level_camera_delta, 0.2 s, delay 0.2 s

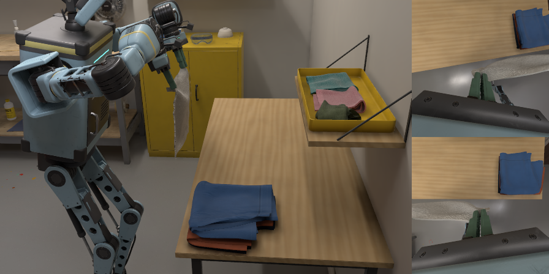R -136 524 1471, 35 94 4, 11 0 -99, 5. L -110 525 1711, 30 94 -17, -48 0 -88, 4. Base. Camera 1717, -2 45 89, 100 4 0

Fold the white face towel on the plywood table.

R502501499500500500502 L502501499500500500497 B494504501
